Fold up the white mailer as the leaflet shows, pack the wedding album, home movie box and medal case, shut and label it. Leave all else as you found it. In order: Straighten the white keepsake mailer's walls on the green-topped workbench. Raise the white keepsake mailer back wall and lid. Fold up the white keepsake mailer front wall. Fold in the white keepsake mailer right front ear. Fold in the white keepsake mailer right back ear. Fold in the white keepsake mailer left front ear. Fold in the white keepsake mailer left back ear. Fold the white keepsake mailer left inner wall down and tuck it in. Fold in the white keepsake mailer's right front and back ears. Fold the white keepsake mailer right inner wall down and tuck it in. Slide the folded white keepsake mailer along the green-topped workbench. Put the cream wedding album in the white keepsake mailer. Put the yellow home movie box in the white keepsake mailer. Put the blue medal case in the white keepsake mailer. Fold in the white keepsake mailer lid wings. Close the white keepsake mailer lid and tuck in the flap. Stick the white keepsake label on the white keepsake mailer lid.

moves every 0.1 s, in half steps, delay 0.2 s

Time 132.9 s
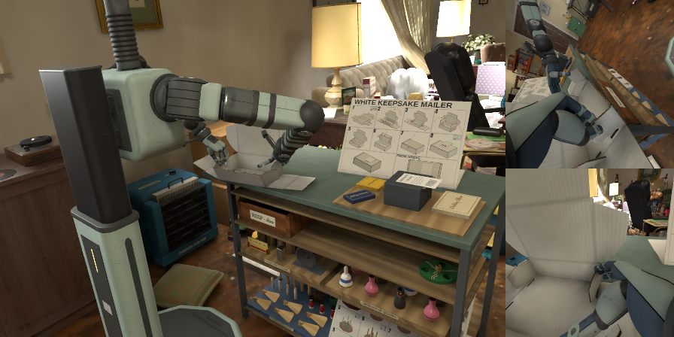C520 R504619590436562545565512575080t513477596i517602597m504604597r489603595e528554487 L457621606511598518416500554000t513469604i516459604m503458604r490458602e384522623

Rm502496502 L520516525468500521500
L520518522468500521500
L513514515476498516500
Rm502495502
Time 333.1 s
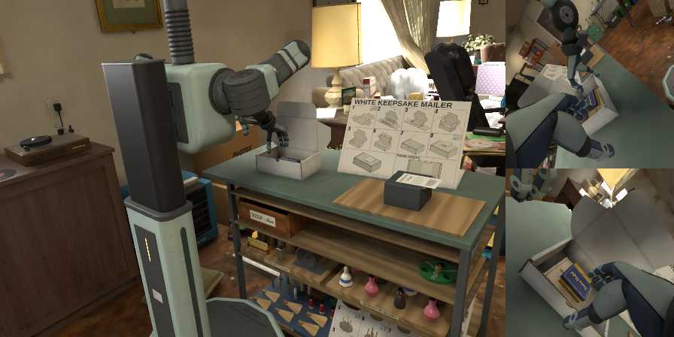C520 R511609606502600502564497577072t513497605i518581605m503582605r490582603e529520549 L475598633508600496412509547064t512499605i517422605m503423605r489422602e390523629

R533476495506464492500t500509501i500494501m500497500 L594442514518520473500
R530476494506464492500t500500499i500499500m500498500 L584446515517522474500
R527474497506464492500t500502500i500498500m500499500 L573452515518526478500
R526474496506464492500t500510500i500494500m500496500 L556466514518530484500
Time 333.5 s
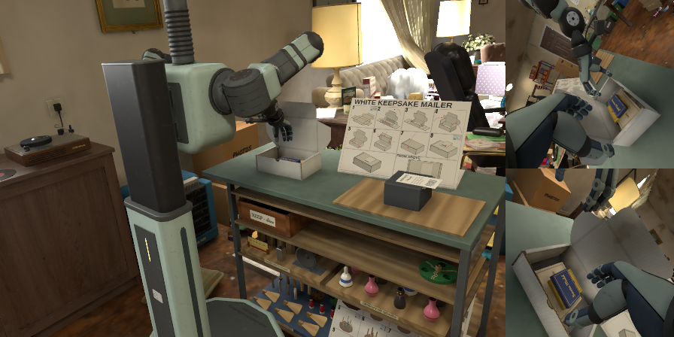C520 R518603606508599508542490590062t513502605i518576606m503579605r490579602e537515542 L495586637528596506423518562064t512499605i517422605m503423605r489422602e400519630

R529474496506464492500t500499500i500502500m501500500e547496441 L542478513517532490500
R531476496507464493500m500501500e544500441 L529490514517534495500
R531476496507464493500e538498444 L521496514518534499500
R530474494508462490500e531498448 L514500512517534501500
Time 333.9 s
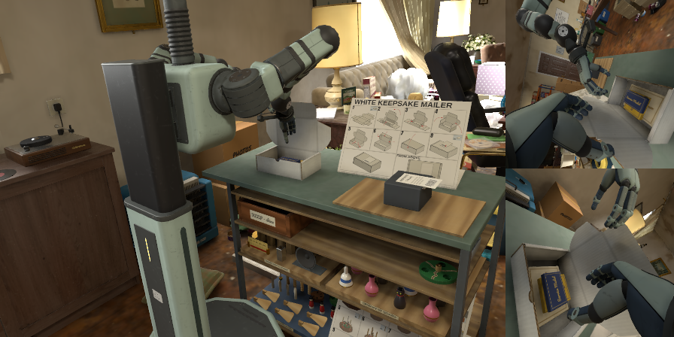C520 R524598606511598515516483597058t513505605i518575606m504576605r490579602e547512530 L507579640540591510441517579064t512499605i517422605m503423605r489422602e412516631

R529474496508462490500e526502452 L512500511517536501500
R530474497506464492500e522504459 L509502510517534504500
R531474496506464492500 L508504512517534504500
R531476496508464490500 L505506512517534504500
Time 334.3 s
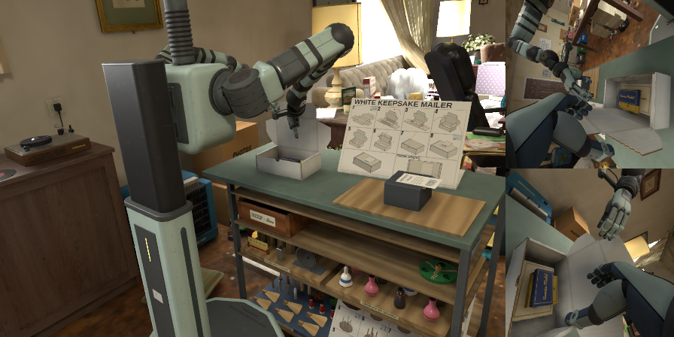C520 R530593606512597522491479597064t513501605i518578605m503578605r490579602e554511519 L510580643542590511462507592064t512499605i517422605m503423605r489422602e423514629

R530476497508464490500 L505506512517534504500
R530476497506464492500 L505506512517534504500
R530476497505464490500 L504506510515534505500
R530478497505464490500 L501502507511520503500
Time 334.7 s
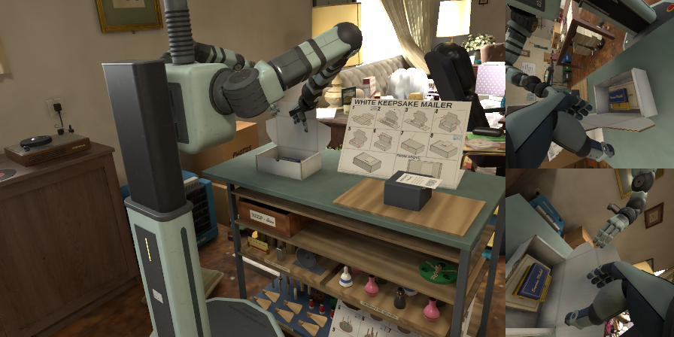C520 R538588606512594531461476589064t513501605i518578605m503578605r490579602e557511511 L512581647543590511490493599064t512499605i517422605m503423605r489422602e434513626

R527478497505464490500 L499500501504506502500
R526482498505466490500
R524482500506464489500
R523486501503464489500
